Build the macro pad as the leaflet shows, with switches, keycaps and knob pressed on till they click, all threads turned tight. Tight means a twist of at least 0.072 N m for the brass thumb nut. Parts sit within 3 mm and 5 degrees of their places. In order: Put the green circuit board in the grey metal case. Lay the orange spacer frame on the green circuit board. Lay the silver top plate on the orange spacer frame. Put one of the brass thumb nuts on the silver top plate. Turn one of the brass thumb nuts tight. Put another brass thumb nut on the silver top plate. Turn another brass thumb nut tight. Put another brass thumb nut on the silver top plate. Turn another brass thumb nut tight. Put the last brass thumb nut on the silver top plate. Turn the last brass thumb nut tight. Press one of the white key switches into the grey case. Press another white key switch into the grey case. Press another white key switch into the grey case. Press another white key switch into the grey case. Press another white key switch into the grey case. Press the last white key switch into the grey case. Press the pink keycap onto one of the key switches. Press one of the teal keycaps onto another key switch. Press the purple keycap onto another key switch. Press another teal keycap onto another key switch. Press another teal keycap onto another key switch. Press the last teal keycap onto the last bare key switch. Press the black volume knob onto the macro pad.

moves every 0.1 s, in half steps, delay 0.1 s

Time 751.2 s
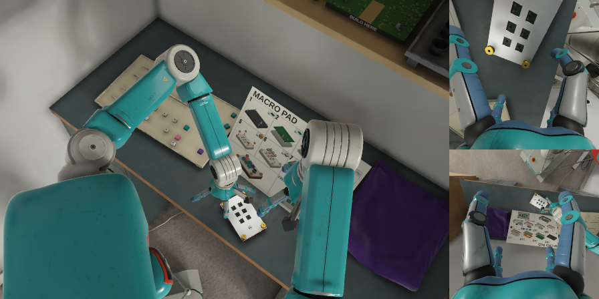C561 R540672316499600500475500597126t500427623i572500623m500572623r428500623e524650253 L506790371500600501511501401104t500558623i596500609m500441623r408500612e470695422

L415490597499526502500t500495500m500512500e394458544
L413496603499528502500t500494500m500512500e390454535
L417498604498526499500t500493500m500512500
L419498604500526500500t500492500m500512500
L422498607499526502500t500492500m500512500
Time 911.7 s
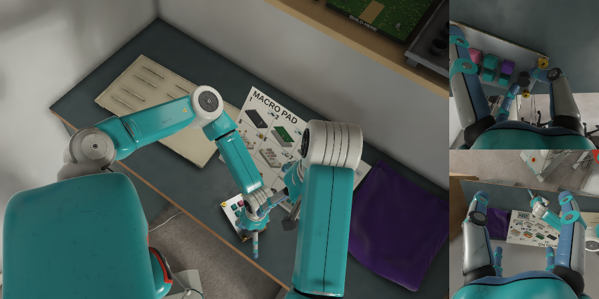C561 R539672316499600500475500597126t500427623i572500623m500572623r428500623e524650253 L531800347500600500600500509027t500520624i596500609m500480623r405500610e492716400

L498490499
L498484499t500495500m500505500
L498482499t500494500
L496482501t500494500m500505500
Lt500494500m500506500
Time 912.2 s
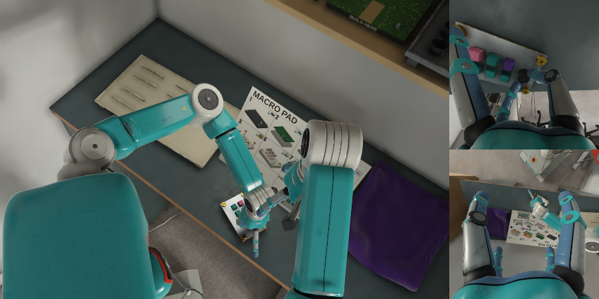C561 R539672316499600500475500597126t500427623i572500623m500572623r428500623e524650253 L531798347500600500600500509019t500516624i596500608m500483623r405500610e492714400

Lt500494500m500506500
Lt500494500m500506500
Lt500494499m500506499
Lm500506499
L498496499t500499499m500506499
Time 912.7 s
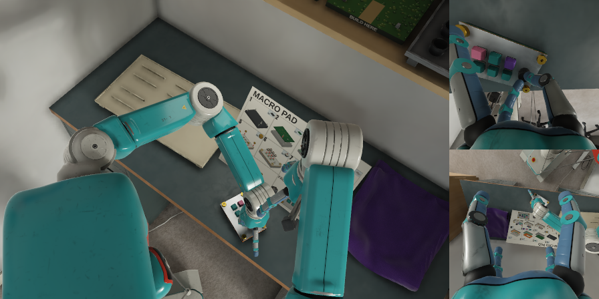C561 R539672316499600500475500597126t500427623i572500623m500572623r428500623e524650253 L531797347500600500600500509004t500508624i596500608m500491623r405500610e491714401

Lm500505500
Lt500499499m500501499
L500498500t500494497i498500502m500506496r500500499
L500502500t500489495i495500504m500511492r502500502
L498508499t500488494i495500504m500515491r505500504
L498514499t500495498i495500504m500505497r508500506
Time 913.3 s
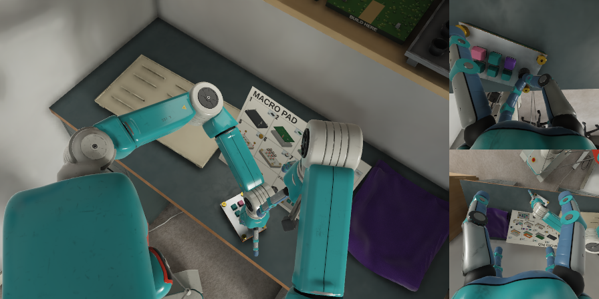C561 R539672316499600500475500597126t500427623i572500623m500572623r428500623e524650253 L531797347500600500600500509000t500504622i594500611m500496622r407500612e492714401

L496518499t500499499i495500504m500502498r505500503
L496522499t500495497i495500504m500508495
Lt500491495i494500504m500514492r503500502
Lt500491495i495500503m500515492r506500503
Li495500503
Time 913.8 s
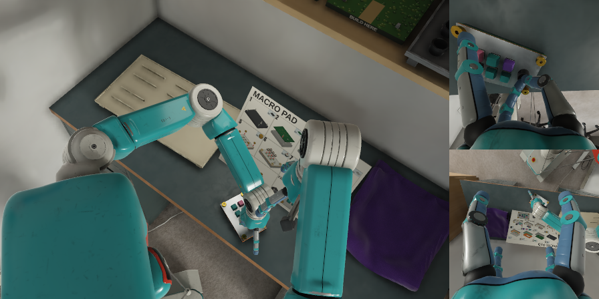C561 R539672316499600500475500597126t500427623i572500623m500572623r428500623e524650253 L532798347501600500600499509000t500503621i587500616m500494621r414500616e492714400

Li495500503r506500503
L494516500t500509502i511500492m500493502r488500492
L494502500t500517502i513500490m500485502
L494486500t500525502m500476502
L497468501t500534502i506500495m500467502r493500494
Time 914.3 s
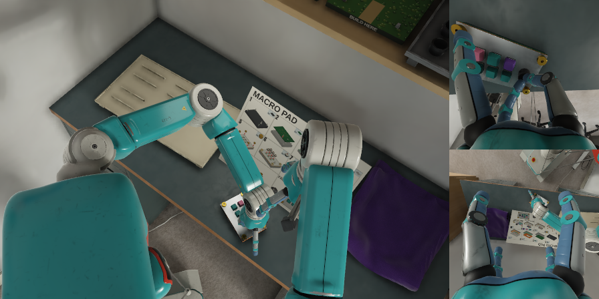C561 R540672316499600500475500597126t500427623i572500623m500572623r428500623e524650253 L531797347500600500600500509019t500517623i593500611m500484622r408500612e491714401

L498454508t500530500m500470501
L490444532t500518500m500480500
L484444556t500507500m500490500
L484456556
L489470543
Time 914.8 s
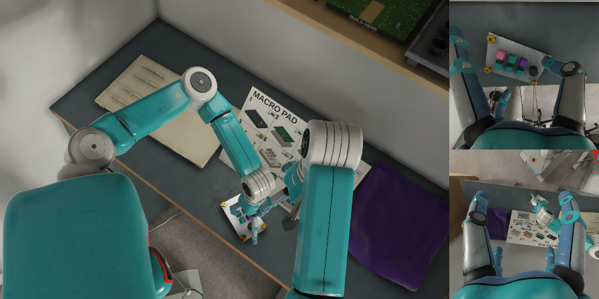C561 R539672316499600500475500597126t500427623i572500623m500572623r428500623e524650253 L529786355500600500600500509075t500544623i596500608m500456623r404500608e488707407

L493484521
hold
hold
L498498499
hold
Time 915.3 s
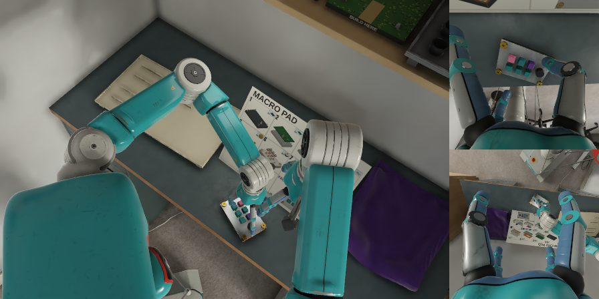C561 R539672316499600500475500597126t500427623i572500623m500572623r428500623e524650253 L528783359500600500600500509075t500544623i596500608m500456623r404500608e484704411

hold
hold
hold
hold
hold
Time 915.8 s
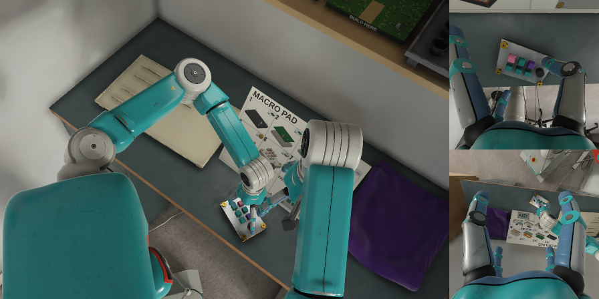C561 R539672316499600500475500597126t500427623i572500623m500572623r428500623e524650253 L528783359500600500600500509075t500544623i596500608m500456623r404500608e484704411

done
